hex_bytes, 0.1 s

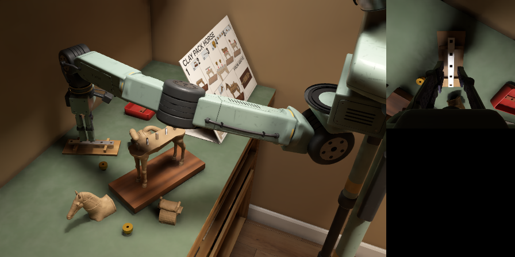R -301 724 934, 0 100 0, 2 0 100, 30. Base. Camera 792, 1 60 80, 100 -2 0

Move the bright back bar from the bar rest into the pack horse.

7FD809872800800800BEF800800800
